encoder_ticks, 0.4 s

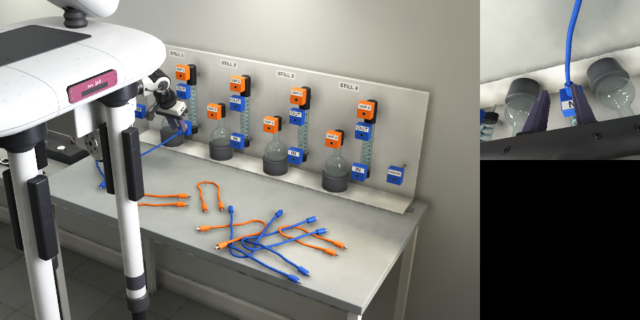R joints -74 83 87 101 -72 -71 -27, 805 200 133, 43 -1 -90, 3 100 0, 32. Torso joints 677. Base. Camera -820 -1004 999, 77 45 -44, 51 -86 1
1205,2988,3042,3201,1228,1242,1742,32,677,0,0,2048

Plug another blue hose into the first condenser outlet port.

1231,2991,3061,3335,1265,1222,1633,32,678,0,0,2048
